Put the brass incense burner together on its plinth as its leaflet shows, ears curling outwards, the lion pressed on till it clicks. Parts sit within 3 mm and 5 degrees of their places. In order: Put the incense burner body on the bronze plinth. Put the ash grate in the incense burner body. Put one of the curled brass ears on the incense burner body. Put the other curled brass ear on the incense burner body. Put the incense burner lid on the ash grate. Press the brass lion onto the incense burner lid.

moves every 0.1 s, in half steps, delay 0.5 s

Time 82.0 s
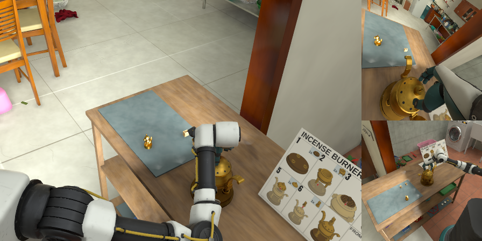C539 R540718480500600501515499599048t515515624i524578625m506579625r490541562l478539556e518699383

R400540598498498500500r500499501
R404554592
R406566586500498498500
R406572582500498498500
R404576576500498498500
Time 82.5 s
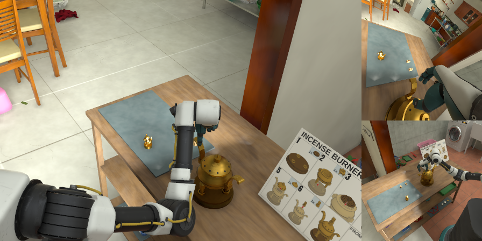C539 R523712497499600501514499599048t515515624i524578625m507578625r490541565l479539559e502708407

R400576572500498498500
R399570568
R405562562
R421552548
R441538533502500500500
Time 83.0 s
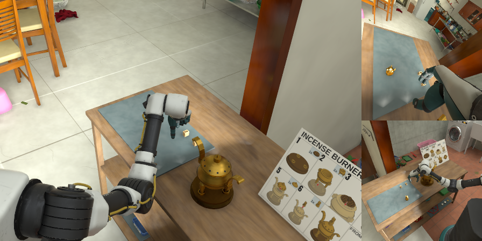C539 R500726519499600499512501599047t515515624i524578625m507578625r490540566l479539559e474712428

R466524517
R484510506
R496500500502500500500
R498496498
hold
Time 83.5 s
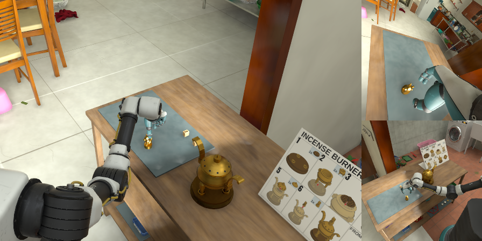C539 R479742534500600499511501599047t515515624i524578625m507578625r490540566l479539559e455710436

hold
R498514498
R500530498502502498500
R500546498502504498500
R500546498
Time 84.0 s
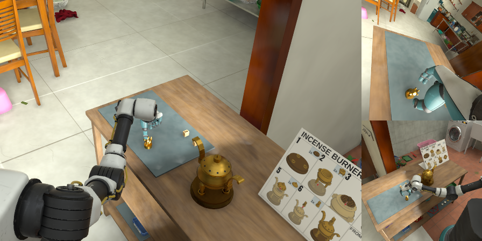C539 R476744535499600500511500599047t515515624i524578625m507578625r490540566l479539559e452709436

R498546498500502500500
R498544498
R498540498
R498532498
R498516498
R498504498
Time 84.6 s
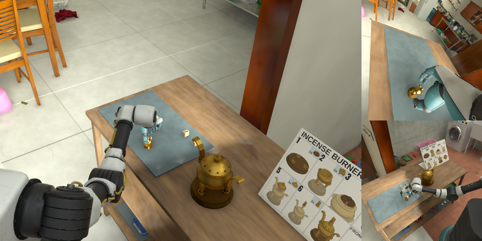C539 R476752535500600500513500599047t515515624i524578625m507578625r490540566l479539559e452711435

hold
R498498498
hold
Rt500505500i500495500m500495500
hold
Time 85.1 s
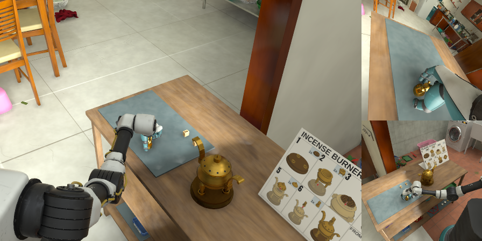C539 R476762535500600500513500599047t515515624i524578625m507578625r490540566l479539559e452712435

Rt500505500i500495500m500495500
Rt500504500i500495500m500495500
Rt500504500i500495500m500495500
Rt500504500i500495500m500495500
Rt500504500i500494500m500495500
Rt500505500i500494500m500495500
Rt500501500i500499500m500499500
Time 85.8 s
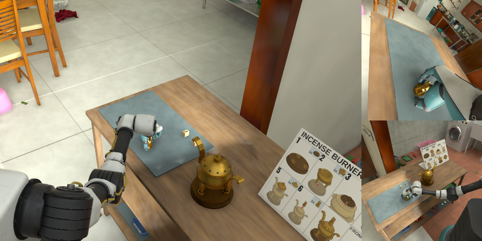C539 R476762535500600500513500599038t515520624i524573625m507573625r490540566l479539559e452712435

Rt501515496i499494498m499494497r500500499l500500499
Rt502528490i498488495m499488494r500500497l501500497
Rt504537485i497482493m499483492
R498486498t503529490i498487496m500487495r500500497l501501497
R500468498t502524493i498488497m500489496r500500497l501500497
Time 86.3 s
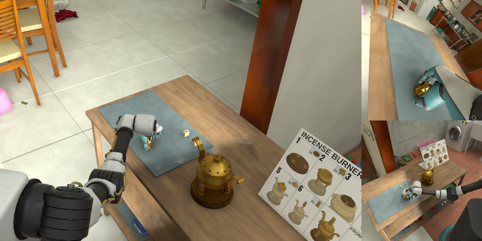C539 R476762536500600500513500599029t515523625i524566626m507567626r490540566l479539559e452711435

R512444492t502524492l500500498
R530426481m499488495r500500497l500500498
R549412467t502526491i498487496m499487495r500500497l500500498
R565404455t502529489i498485495m499486494l500501498
R573400446t503533487i498483494m499484493r499501498l500501498
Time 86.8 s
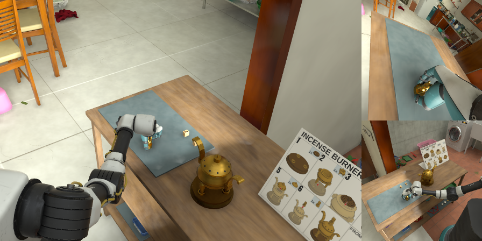C539 R476762535500600500513500599024t516526624i523565625m506566625r490540563l479539556e452712435

R577400440t503534486
R577402434m500483493l500501499
R577404432r500501499
R578408426
R578414422
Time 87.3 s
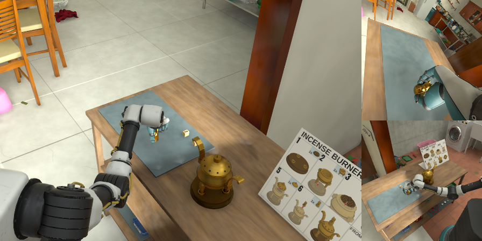C539 R485745530500600501513499599025t515526624i523565625m506566625r491540558l479540553e457714432

R582426416t504533487r500502499l500501499
R586436412
R590450408
R594466406
R592484412500502500500
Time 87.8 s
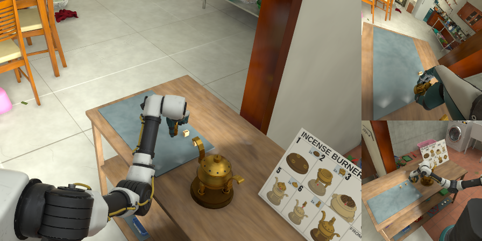C539 R503723515500600501513499599024t515527624i524565625m506566625r490541557l478541551e475713426

R586498420
R567508439500502502500
R547512457
R526510477500502500500
R510504490
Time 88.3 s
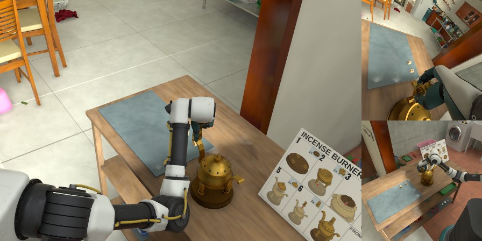C539 R525710494501600500513500599024t515527624i524565625m506566625r490543556l478542551e502708408

hold
hold
hold
hold
R498504496498502498500
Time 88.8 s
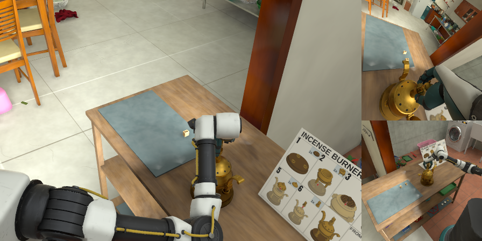C539 R540713480500600500514500599024t515527624i524565625m506566625r490543556l478542551e518697386

R498512496498502496500
R496516496
R496512498
R496510498i497482493m499482492
R498510498
R498510498
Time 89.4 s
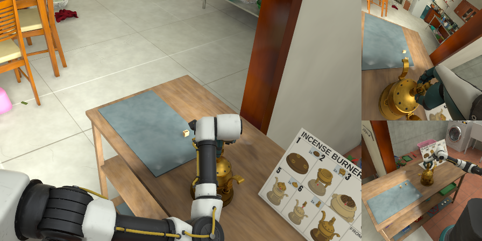C539 R541713480501600500515500599024t515527624i524565625m506566625r490543556l478542551e519697385

R498508498
R498512498
R498516498
R498522498
R498524498
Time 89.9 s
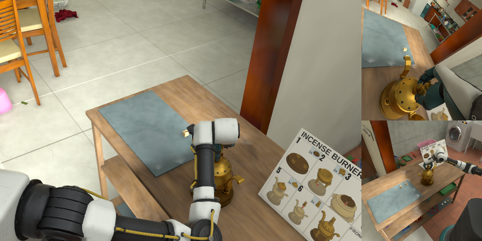C539 R540718480502600499516500599024t515527624i524565625m506566625r490543556l478542551e518699384

R498526498t503534486i498484494m500484493
hold
R498518498
R498514498
R498508498
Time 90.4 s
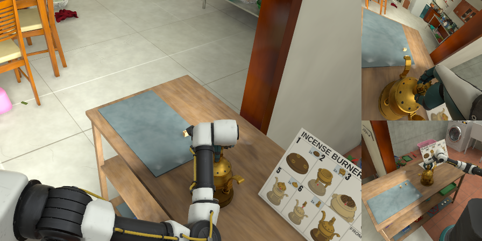C539 R540718480503600501516499599023t516526624i524564625m505565625r490543555l478542550e518699383

R498502498
hold
hold
R498500496t502526491i498488496m500488495
R498498496t500509498i499496499m500496499
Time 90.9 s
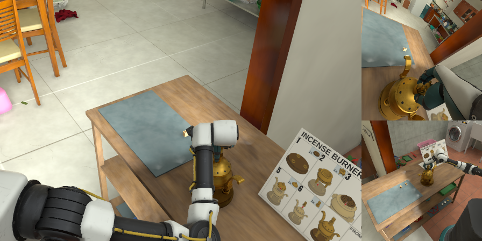C539 R540718480503600500516499599023t516526624i524564624m506565624r490543555l478542550e517699384

R498496498t500499500i500501500m500501500
R498492498t500497500i500503500m500503500
R496474498t500495500i500504500m500504500
R496450496t499484499i500517500m500517500r500498503l500498503
R496422498t499484500i500521500m500520500r500497504
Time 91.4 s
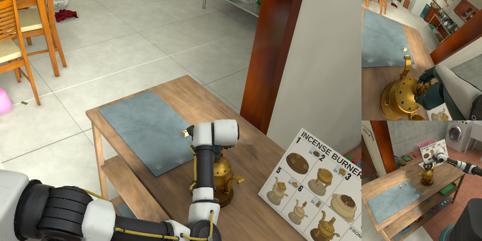C539 R540718480502600500516500599023t516526624i525564625m506565624r490543556l478542550e518699384

R494408498t499490500i499514500m500515499r500499505l501498506
R494402500i499503500m500503500r500499503l501499503
R496402500m500497500
R496404498r500500502l500500502
R496408498r500500502
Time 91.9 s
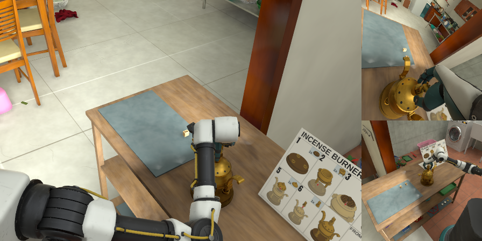C539 R540714480502600499516500599039t516519624i525572625m506574625r490543556l478542551e518697385

R496422498r500500502
R496442500r500500502l500500502
R496466498r500500502
Rr500500502
Rl501500501
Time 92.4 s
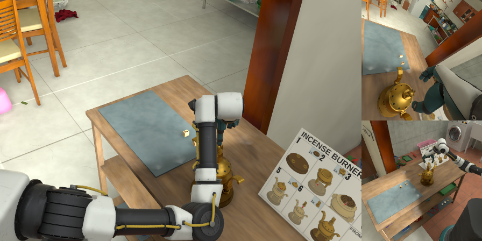C539 R540692480502600499516500599061t515509624i524584625m506585625r490540562l479539556e519692395

hold
hold
hold
hold
hold
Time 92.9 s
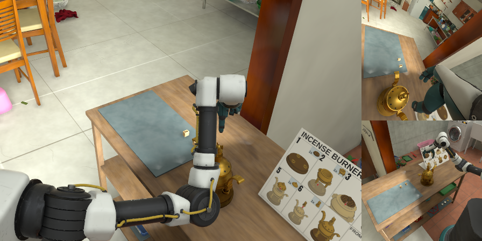C539 R540681480502600499516500599061t515509624i524584625m506584625r490540565l478539559e517688403

hold
hold
hold
hold
hold
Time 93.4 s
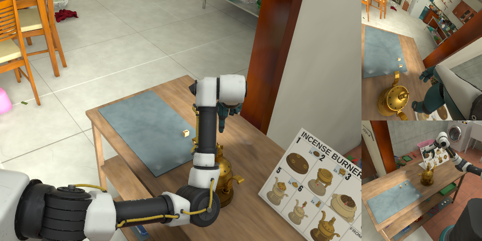C539 R540681480502600499516500599061t515509624i524584625m506584625r490540566l479539560e517688403

hold
hold
hold
hold
hold
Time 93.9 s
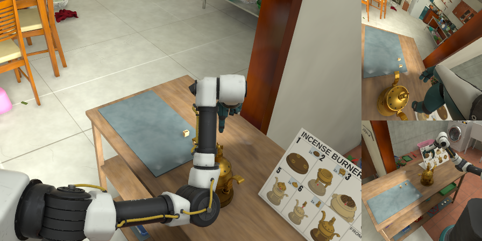C539 R540681480502600499516500599061t515509624i524584625m506584625r490540566l479539560e517688403

done
